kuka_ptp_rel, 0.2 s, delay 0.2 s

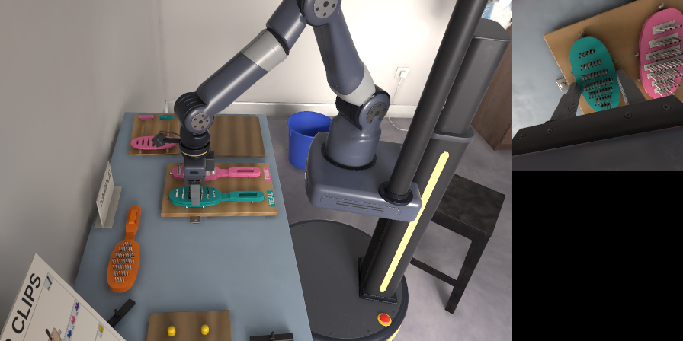R joints -37 42 83 0 55 23, 444 288 37, 0 0 -100, 24 -97 0, 58. Torso joints 432. Base. Camera 237 1003 717, 7 -77 -63, -99 -15 8

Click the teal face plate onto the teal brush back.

PTP_REL {A1 -0.01, A2 -0.61, A3 -0.19, A4 0.00, A5 0.79, A6 0.02}
GRIP(48.3)
